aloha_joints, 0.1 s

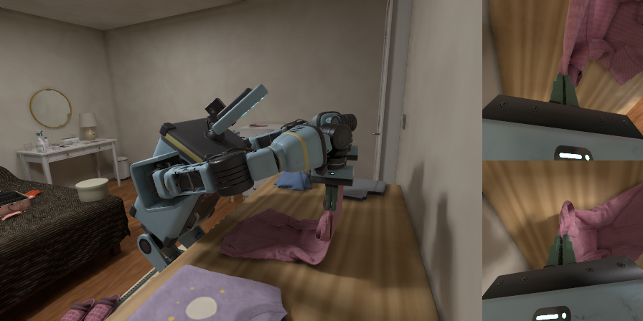R joints 137 22 -88 71 -79 101 -40, 603 -138 1006, 1 0 -100, -100 0 -1, 4. L joints 139 24 -90 72 102 -101 -41, 603 156 1009, 0 1 -100, -100 -1 0, 2. Torso joints 332. Base. Camera 689 -911 1333, -43 87 -24, 90 43 -4
[2.420, 0.422, -1.573, 1.250, 1.780, -1.763, -0.713, 0.02, 2.395, 0.386, -1.537, 1.239, -1.385, 1.768, -0.690, 0.03, 0.332, 0.000, 0.000, 0.000]

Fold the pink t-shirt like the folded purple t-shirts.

[2.418, 0.418, -1.574, 1.242, 1.778, -1.762, -0.718, 0.04, 2.393, 0.382, -1.538, 1.231, -1.387, 1.766, -0.696, 0.05, 0.332, -0.002, 0.000, 0.000]
